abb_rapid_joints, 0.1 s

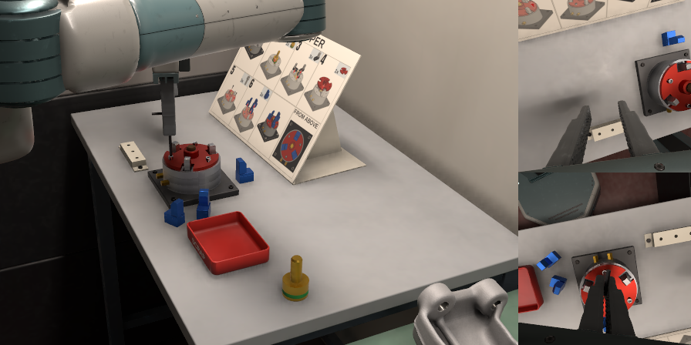R joints 87 -4 -100 95 -95 80 131, 475 156 143, 0 0 -100, 52 86 0, 4. L joints 63 57 -67 101 86 -87 -155, 578 334 143, -4 -20 -98, -27 -94 20, 42. Torso joints 838. Base. Camera -148 -961 735, 53 70 -48, 80 -60 1
T_ROB_R: MoveAbsJ [86.7,-3.9,-100.3,95.3,-94.5,80.1,131.0], vmax, fine, tool0;
T_ROB_R: g_MoveTo 4.4;
T_ROB_L: MoveAbsJ [63.5,56.5,-66.8,100.9,86.2,-87.3,-154.7], vmax, fine, tool0;
T_ROB_L: g_MoveTo 42.3;
Set_torso [838.4];
Set_base [0.0,0.0,0.0];

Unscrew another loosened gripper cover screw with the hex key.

T_ROB_R: MoveAbsJ [86.4,-4.1,-101.0,94.8,-94.7,79.6,119.3], vmax, fine, tool0;
T_ROB_R: g_MoveTo 0.0;
